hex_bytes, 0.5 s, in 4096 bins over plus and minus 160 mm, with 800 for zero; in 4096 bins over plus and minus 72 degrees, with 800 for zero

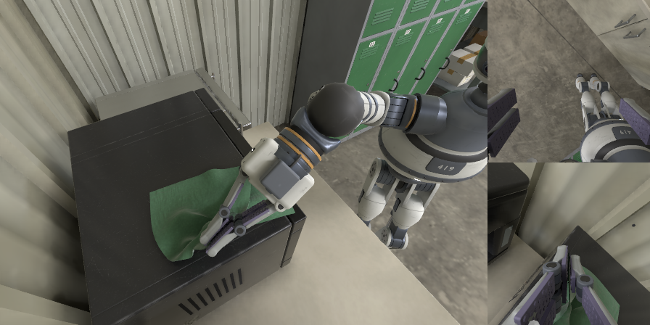R -49 320 135, -70 49 -52, -71 -54 45, 1. L 749 389 163, 0 100 0, -96 0 28, 120. Camera 662, -2 77 63, 100 3 0

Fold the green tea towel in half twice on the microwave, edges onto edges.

708B597D88A586EBF1FFF800800800800800800000
